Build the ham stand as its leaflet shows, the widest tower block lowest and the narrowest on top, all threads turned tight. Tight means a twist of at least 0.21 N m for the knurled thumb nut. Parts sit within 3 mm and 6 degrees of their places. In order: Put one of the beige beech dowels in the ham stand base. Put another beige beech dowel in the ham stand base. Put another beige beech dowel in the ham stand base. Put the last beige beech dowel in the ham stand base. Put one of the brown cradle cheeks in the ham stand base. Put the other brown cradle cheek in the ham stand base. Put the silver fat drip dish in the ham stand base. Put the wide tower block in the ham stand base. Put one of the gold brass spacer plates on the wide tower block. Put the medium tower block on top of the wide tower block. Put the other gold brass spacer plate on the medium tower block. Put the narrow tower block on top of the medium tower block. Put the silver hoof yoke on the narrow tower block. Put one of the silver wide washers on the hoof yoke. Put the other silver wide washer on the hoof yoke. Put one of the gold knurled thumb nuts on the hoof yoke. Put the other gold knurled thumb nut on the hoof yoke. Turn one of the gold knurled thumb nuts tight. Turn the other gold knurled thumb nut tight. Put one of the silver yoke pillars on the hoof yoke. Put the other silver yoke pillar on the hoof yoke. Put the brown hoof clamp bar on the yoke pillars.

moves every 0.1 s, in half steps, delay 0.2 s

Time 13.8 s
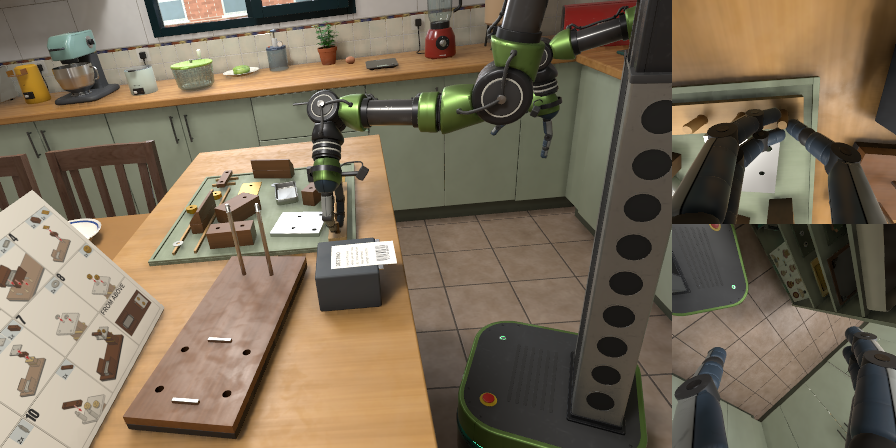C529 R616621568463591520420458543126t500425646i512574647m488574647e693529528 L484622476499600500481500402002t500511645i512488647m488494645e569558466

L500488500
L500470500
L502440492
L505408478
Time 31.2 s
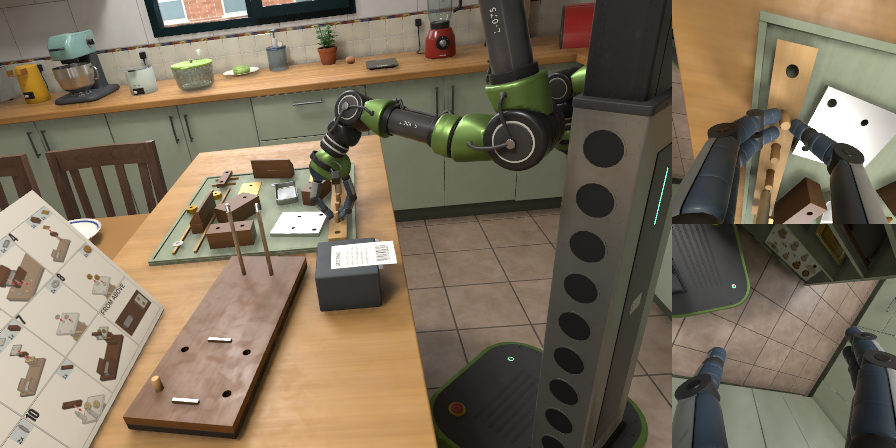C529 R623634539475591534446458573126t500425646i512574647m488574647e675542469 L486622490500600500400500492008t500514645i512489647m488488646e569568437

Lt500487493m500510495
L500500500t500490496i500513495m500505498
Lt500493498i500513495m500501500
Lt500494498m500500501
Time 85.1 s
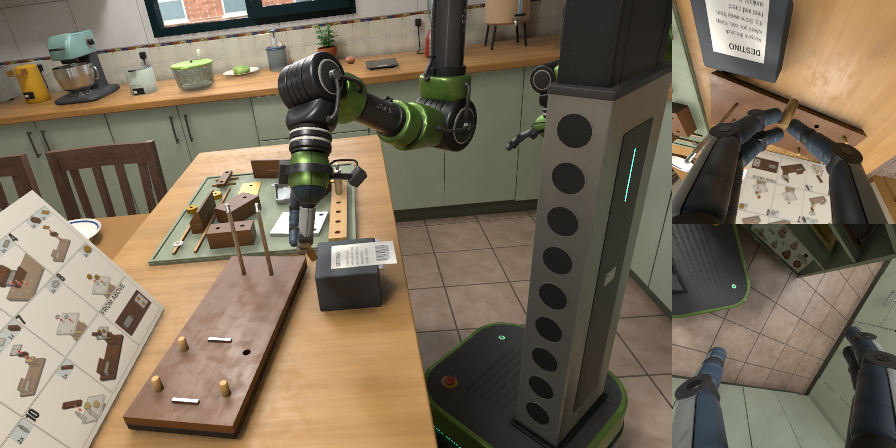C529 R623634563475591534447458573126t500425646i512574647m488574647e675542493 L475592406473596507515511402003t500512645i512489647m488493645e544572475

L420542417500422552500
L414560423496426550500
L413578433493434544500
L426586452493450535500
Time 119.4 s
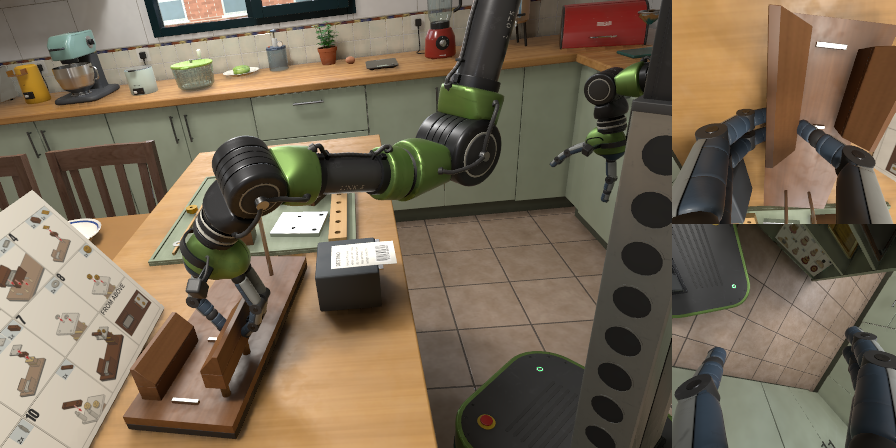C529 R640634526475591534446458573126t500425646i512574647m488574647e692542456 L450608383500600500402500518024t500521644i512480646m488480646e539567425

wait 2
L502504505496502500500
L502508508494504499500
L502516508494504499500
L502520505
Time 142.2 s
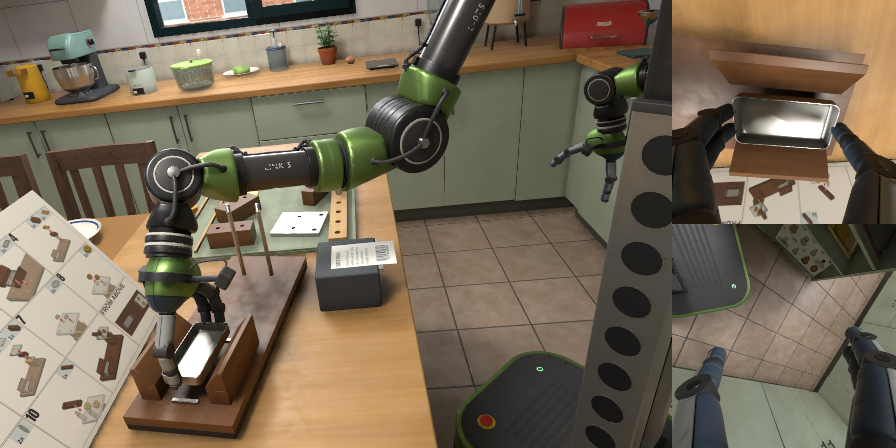C529 R640634526475591534446458573126t500425646i512574647m488574647e692542456 L436613378500600500481500402105t500562645i512440646m488440646e520559425

L502526501
L502518501
hold
hold
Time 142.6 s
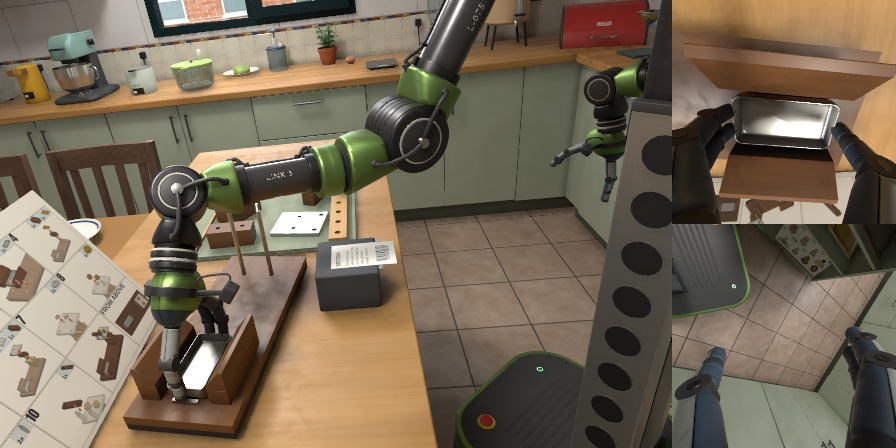C529 R640634526475591534446458573126t500425646i512574647m488574647e692542456 L436619378500600500481500402105t500562645i512440646m488440646e520559425

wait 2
Lt500493502i500506501m500506501
Lt500499500i500500501m500500501
Lt500501500i500498500m500498500
L502498501t500502500i500497500m500497500
Lt500504500i500497500m500497500
L502492501t500506500i500494500m500494500
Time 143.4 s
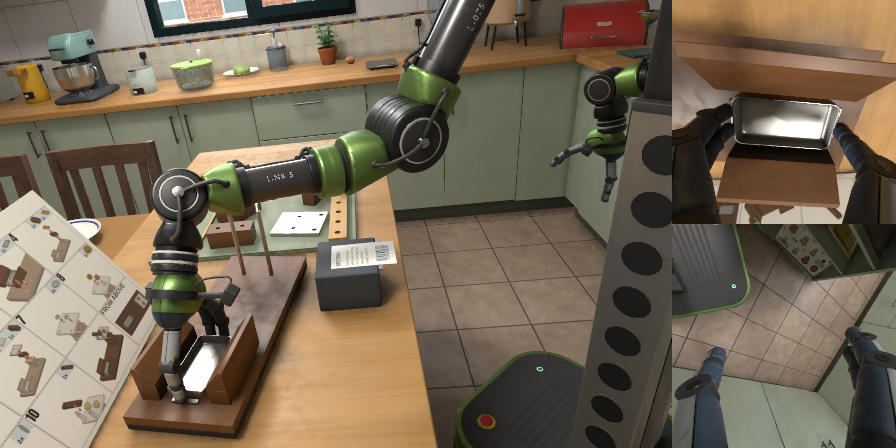C529 R640634526475591534446458573126t500425646i512574647m488574647e692542456 L436620378500600500481500402107t500563645i512439646m488439646e520559425

L501476503i500496500
L499454506t500502500m500498500
L488424523501502503500
L475400548500506504500
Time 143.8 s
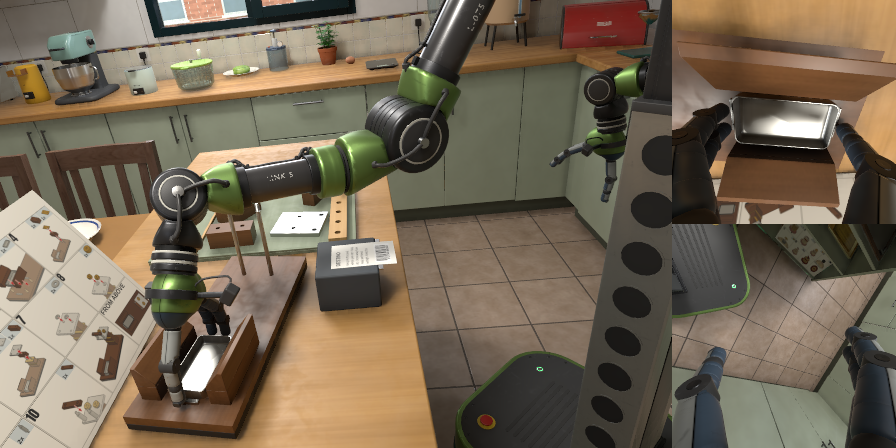C529 R640634526475591534446458573126t500425646i512574647m488574647e692542456 L436619378500600500481500402119t500569645i512433646m488432646e520559425

L462396584500510509500
L453404618501512512500
L453422645501514514500
L451436660501514514500
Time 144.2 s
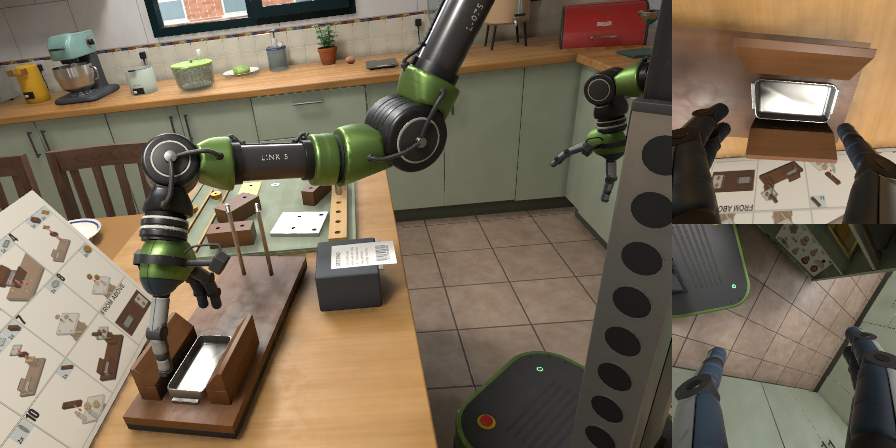C529 R640634526475591534446458573126t500425646i512574647m488574647e692542456 L434609382499600500480500402119t500569645i512432646m488433646e519559427

L457452667503516515500
L461462672503516515500
L468472675505516516500
L473478678505516516500
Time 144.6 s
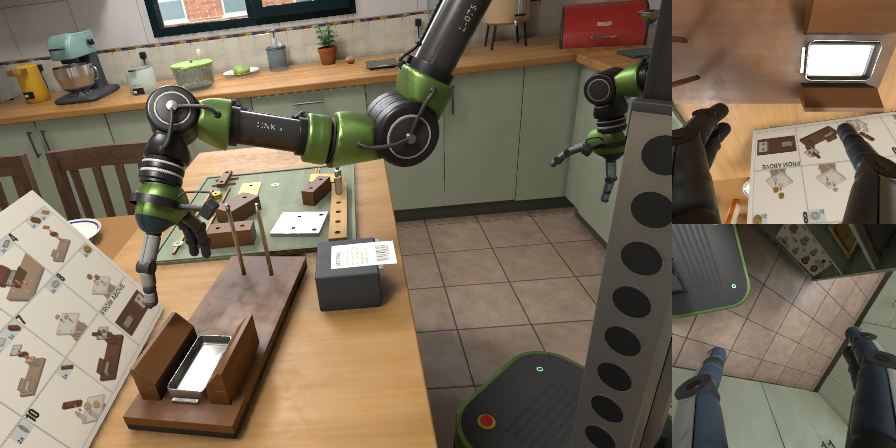C529 R640634526475591534446458573126t500425646i512574647m488574647e692542456 L425596406491600501472498404119t500569645i512432646m488433646e519559435

L480484679506516514500
L484490679508516515500
L490494680508516515500
L497498680508516515500
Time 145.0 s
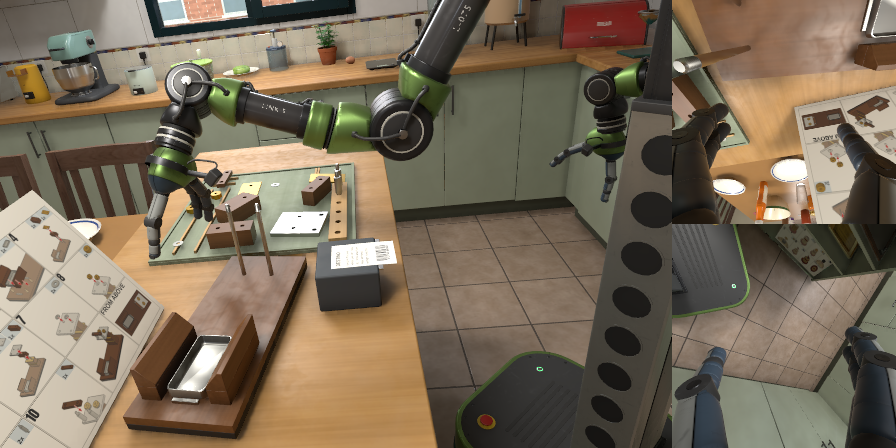C529 R640634526475591534446458573126t500425646i512574647m488574647e692542456 L420592433483598504464497407119t500569645i512432646m488433646e520560444

L504504681508518515500
L509508679509518516500
L515516680510518515500
L520522676510516515500
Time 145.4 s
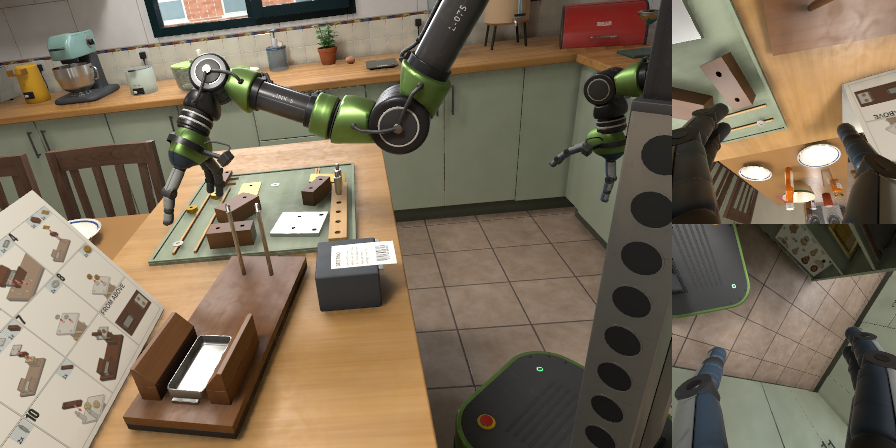C529 R640634526475591534446458573126t500425646i512574647m488574647e692542456 L419592460476597509457497410119t500569645i512432646m488433646e522561452

L527534675511516513500
L531544668511516513500
L535558652511516513500
L536570632510514510500
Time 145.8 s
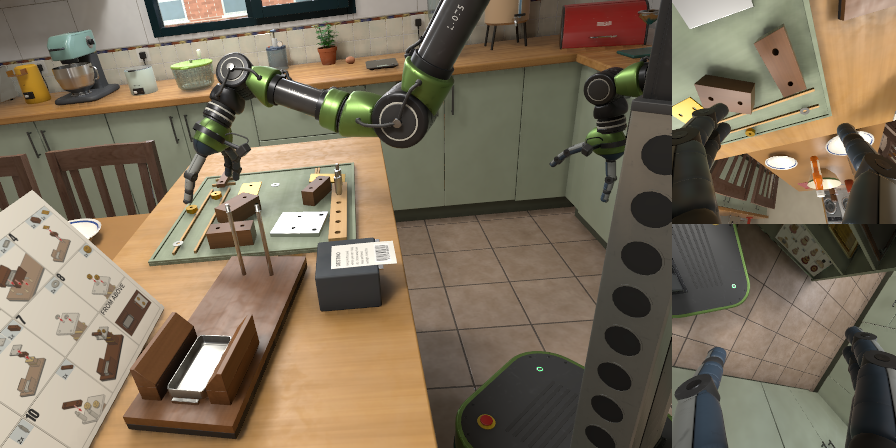C529 R640634526475591534446458573126t500425646i512574647m488574647e692542456 L421595484470594515450498413119t500569645i512432646m488433646e525561460

L532574594508512506500
L524566558
L515546526504504502500
hold
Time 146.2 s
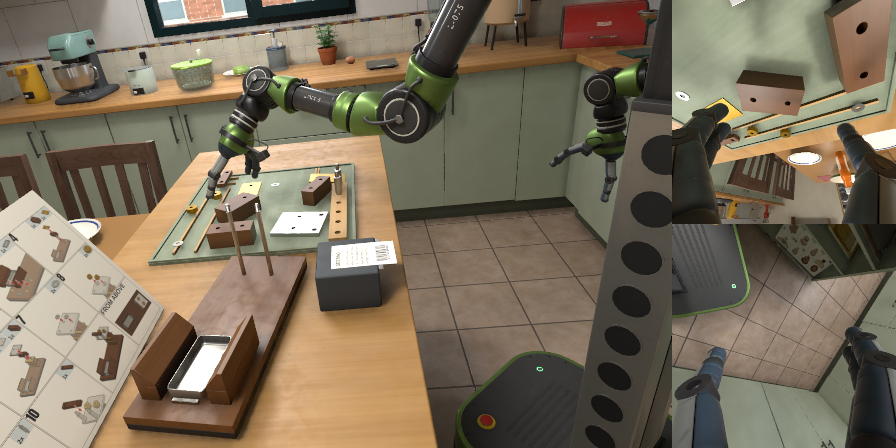C529 R640634526475591534446458573126t500425646i512574647m488574647e692542456 L426604507466591522444499417119t500569645i512432646m488433646e528561465

L504510502
hold
hold
hold
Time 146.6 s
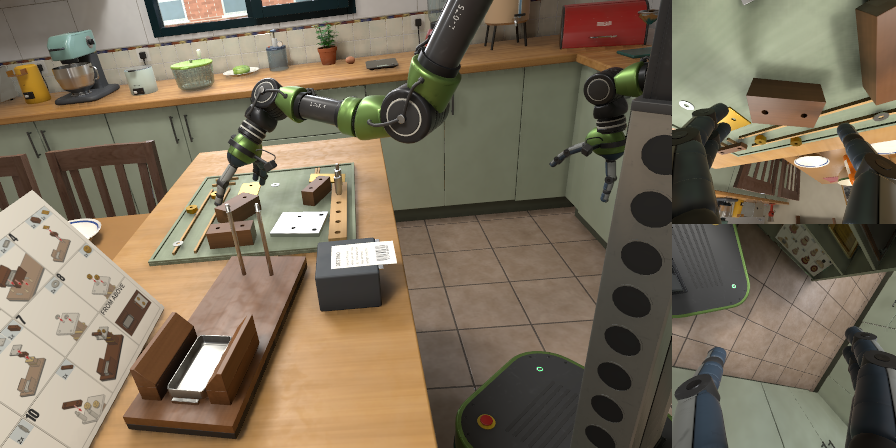C529 R640634526475591534446458573126t500425646i512574647m488574647e692542456 L428611513466591525442500419119t500569645i512432646m488433646e530562466

L496512503t500498500i500501500m500501500
L491526504501500503500t500493502i500505501m500505501
L485542508t500497500i500503500m500503500
L481550510t500493501i500505501m500505501
L480550512t500501500i500500499m500500499
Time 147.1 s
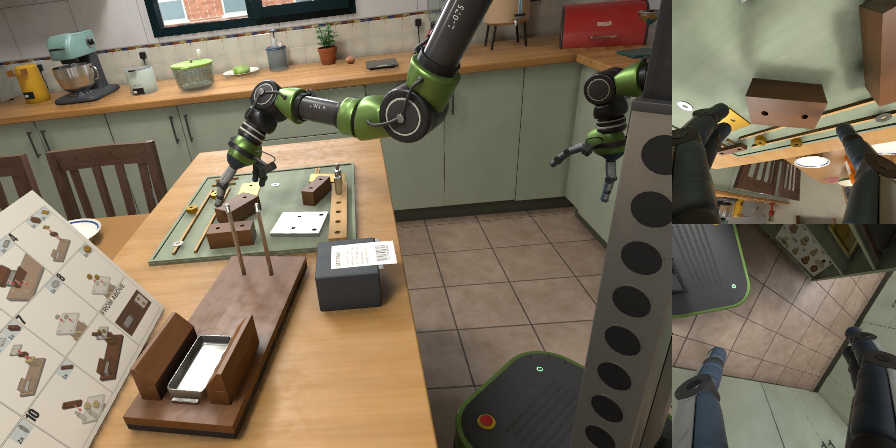C529 R640634526475591534446458573126t500425646i512574647m488574647e692542456 L427613513466591525442500419116t500567645i512434647m488434647e529561466

L482544513i500499500m500499500
L489532508
hold
hold
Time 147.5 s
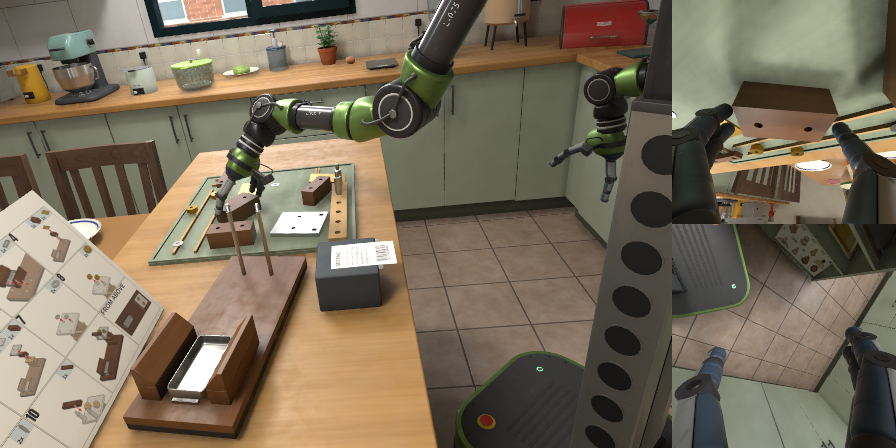C529 R640634526475591534446458573126t500425646i512574647m488574647e692542456 L425619515465590525442500419109t500564646i512437647m488437647e526559468

hold
hold
Lt500497500i500504500m500504500
Lt500496500i500505500m500505500
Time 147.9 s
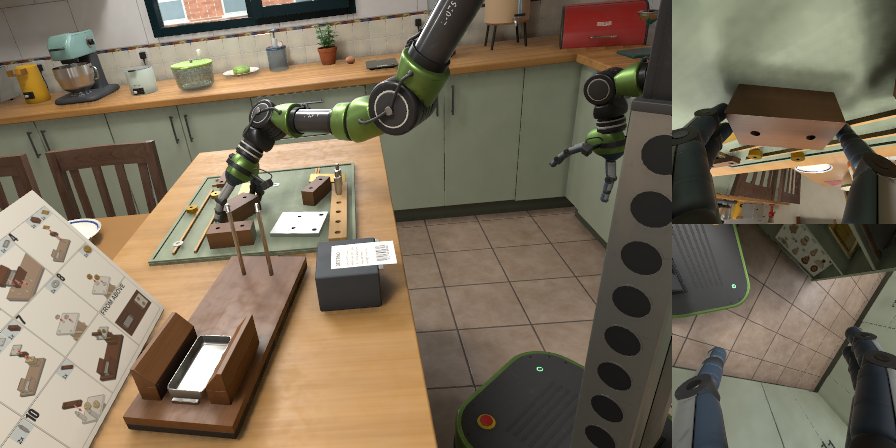C529 R640634526475591534446458573126t500425646i512574647m488574647e692542456 L423623515465590525442500419113t500566646i512435647m488435647e525558469

hold
Lt500496500i500505500m500505500
Lt500496500i500505500m500505500
Li500505500m500505500
Lt500496500i500505500m500505500
Li500501500m500501500
Lt500492501i500507501m500507501
Lt500481501i500515501m500515501
Lt500472499i500522500m500522500
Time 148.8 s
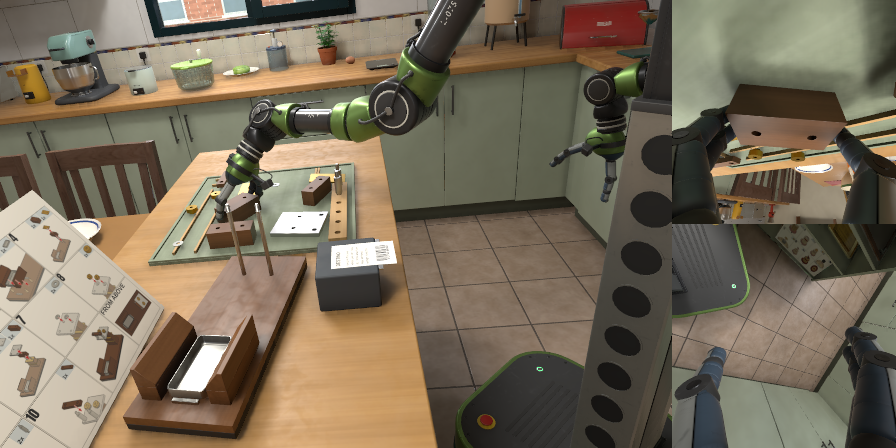C529 R640634526475591534446458573126t500425646i512574647m488574647e692542456 L423623515465590525442500419095t500557646i512445647m488445647e525558469

hold
Lt500472499i500523500m500523500
Lt500473499m500524500
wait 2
L500478500
L497454501
L495416502500502500500
L496384500500508500500
L506358497500518500500
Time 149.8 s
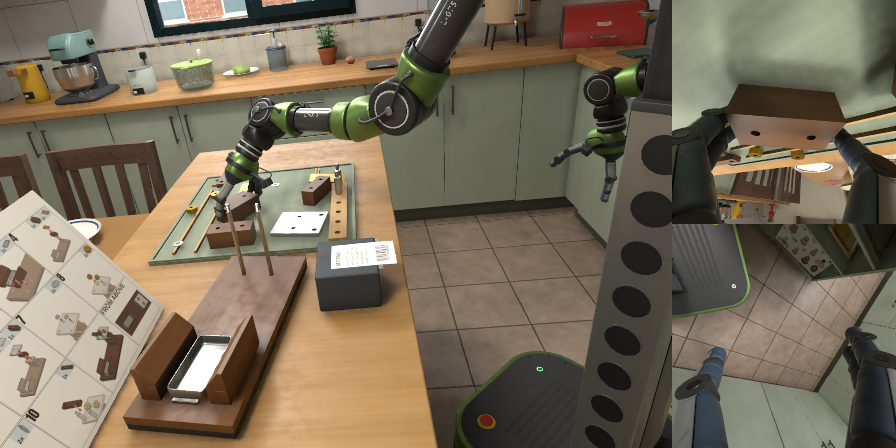C529 R640634526475591534446458573126t500425646i512574647m488574647e692542456 L423621516465590525442500419094t500556646i512445647m488445647e525558469

L527344492500530500500
L559348484498548499500
L587358476500564500500
L613376467500578500500
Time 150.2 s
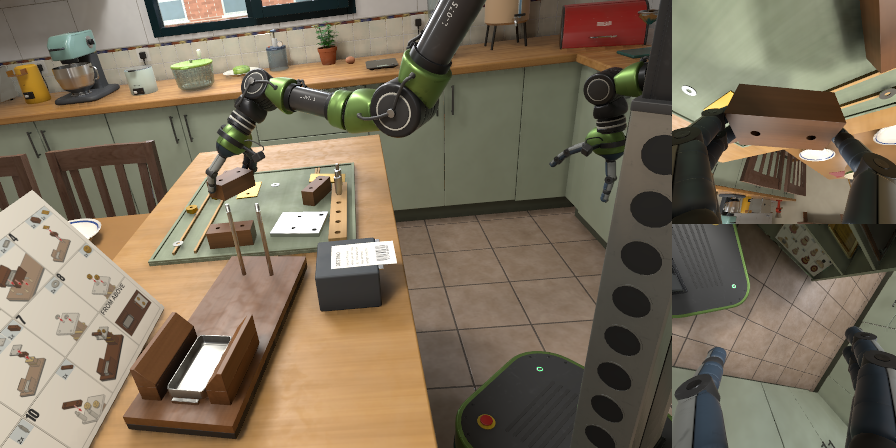C529 R640634526475591534446458573126t500425646i512574647m488574647e692542456 L423605516466590527438500422094t500556646i512445647m488445647e526559467

L628392459499586502500
L635410454499592502500
L636424452499594502500
L629434453500592500500
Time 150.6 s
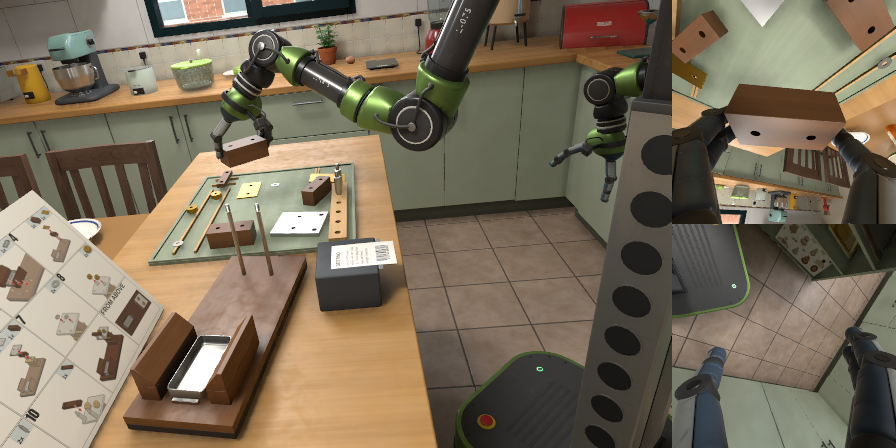C529 R640634526475591534446458573126t500425646i512574647m488574647e692542456 L438582512479590537413500450094t500556646i512445647m488445647e534565460

L616446457500584500500
L591458465500570500500
L568470475500552500500
L542482484500534500500
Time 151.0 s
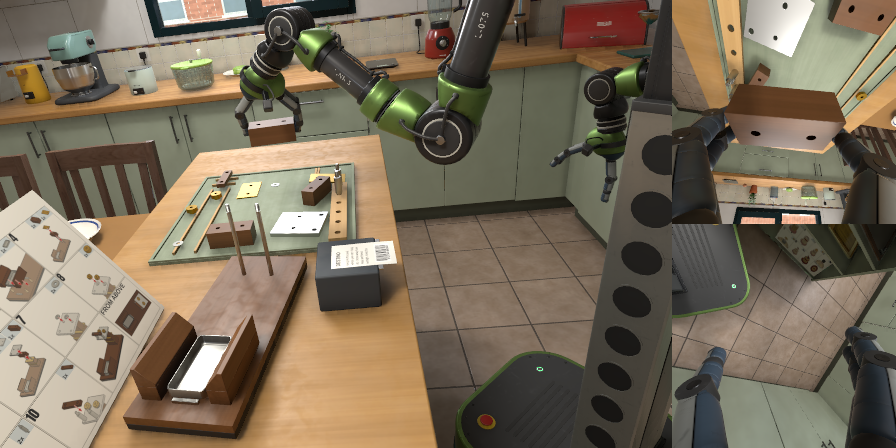C529 R640634526475591534446458573126t500425646i512574647m488574647e692542456 L458572504497591542400499495094t500556646i512445647m488445647e543569452

hold
hold
hold
hold
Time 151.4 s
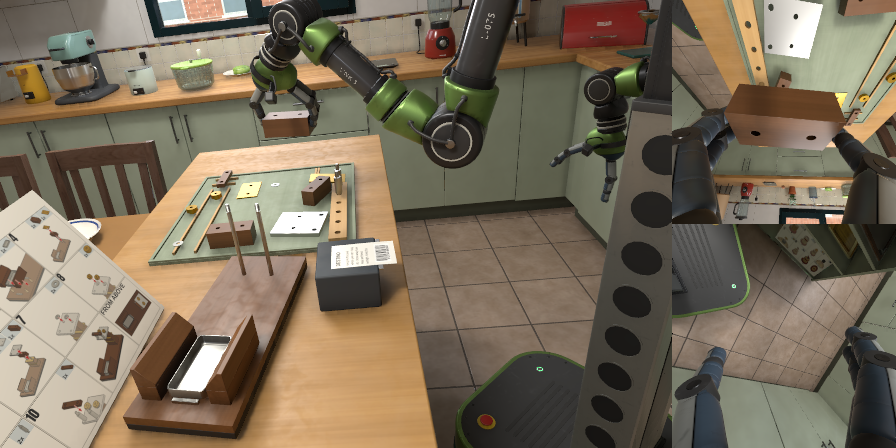C529 R640634526475591534446458573126t500425646i512574647m488574647e692542456 L466568501506591542401499516094t500556646i512445647m488445647e544569450

hold
B498502500
B494510500
B487521500
B480532500
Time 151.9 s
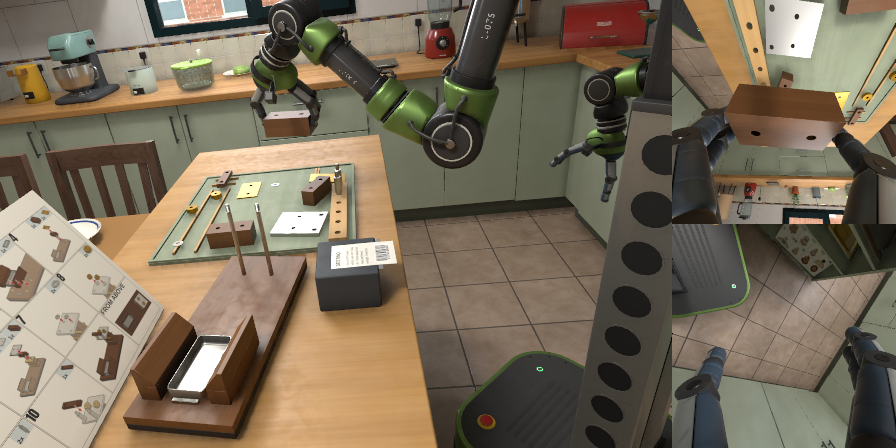C529 R640634526475591534446458573126t500425646i512574647m488574647e692542456 L466568501507591542402499519094t500556646i512445647m488445647e544569449

B473541500
B469549500
B465554500
B464556500
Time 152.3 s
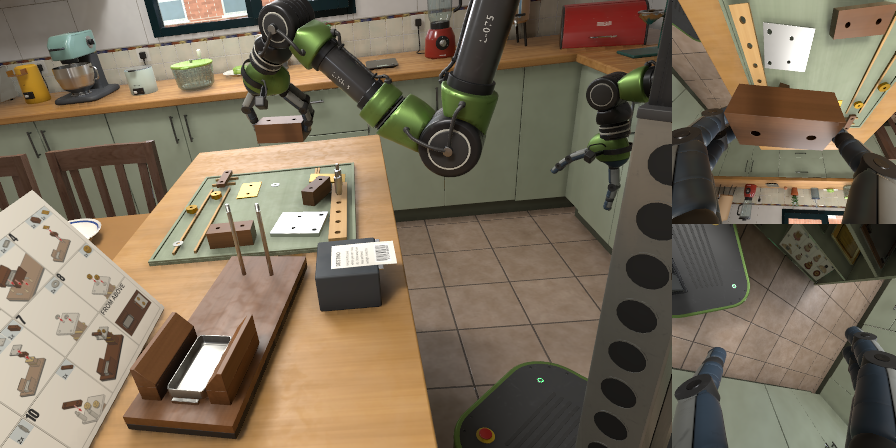C529 R636634513475591533446458573126t500425646i512574647m488574647e688542443 L462568489507591541402499519094t500556646i512445647m488445647e540569436

B464556500
B465554500
B468550500
B472543500
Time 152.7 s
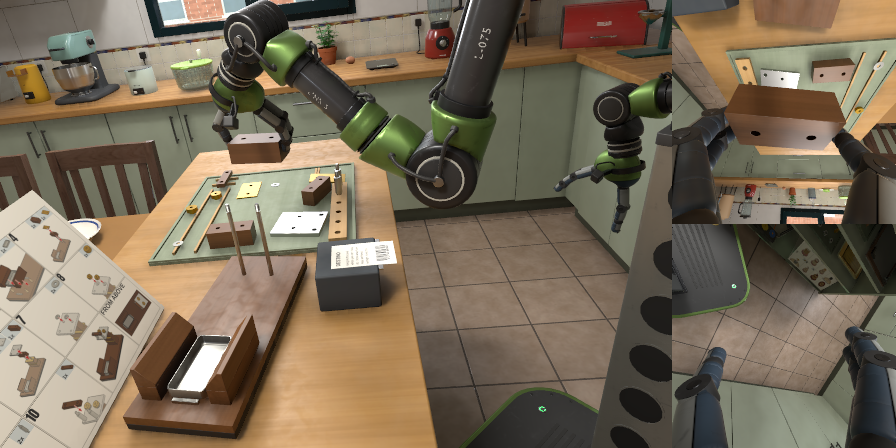C529 R627634487475591534446458573126t500425646i512574647m488574647e679542417 L453568462507590542402499519094t500556646i512445647m488445647e532569411

B478535500
B484525500
B491514500
hold
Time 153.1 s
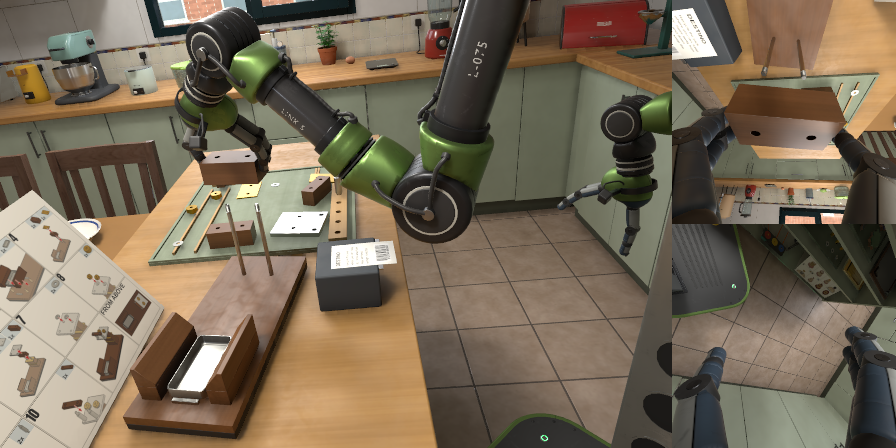C529 R621634465475591534446458573126t500425646i512574647m488574647e672542396 L447568440507590542402499518094t500556646i512445647m488445647e525569390

hold
hold
hold
hold
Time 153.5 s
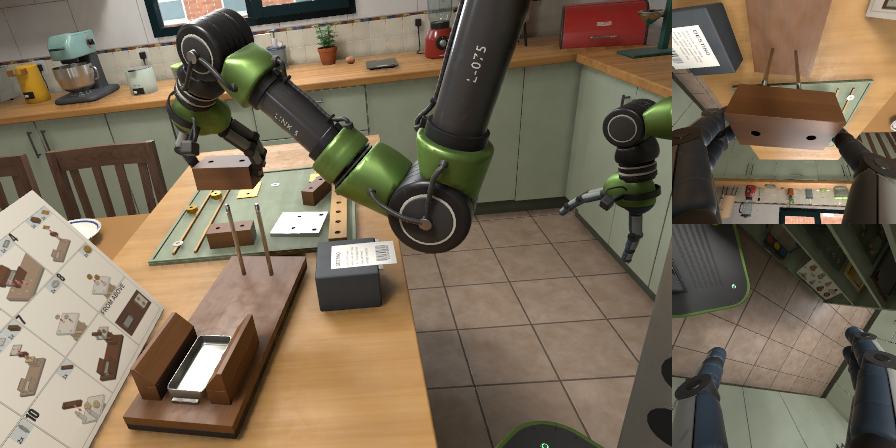C529 R619634462475591534446458573126t500425646i512574647m488574647e670542392 L446568437507591542402499519094t500556646i512445647m488445647e524569386

hold
hold
hold
hold
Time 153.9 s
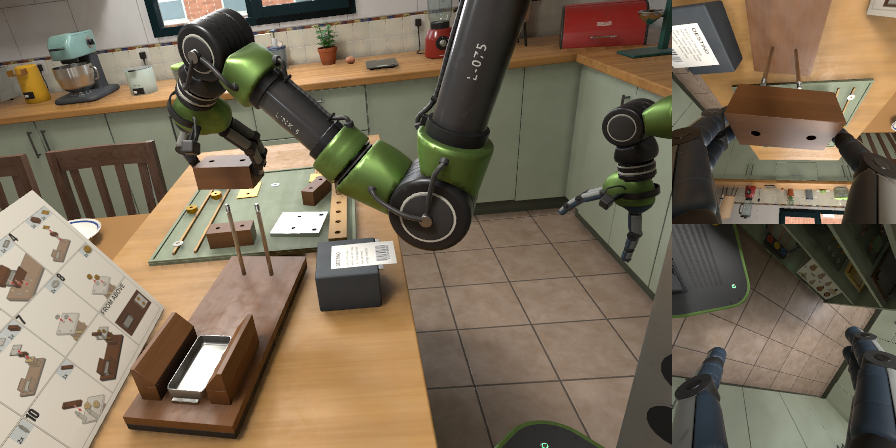C529 R620634462475591534446458573126t500425646i512574647m488574647e671542393 L446568437507591542402499519094t500556646i512445647m488445647e524569386

L509512505
L512526507
L513540505
L512542504
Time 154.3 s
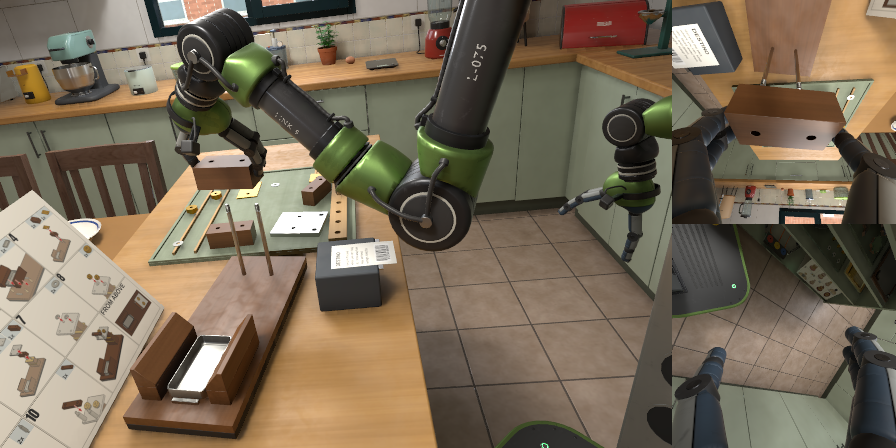C529 R620634462475591534446458573126t500425646i512574647m488574647e671542392 L446569437507591542402499519094t500556646i512445647m488445647e524569386

L508532502501500498500
hold
hold
hold
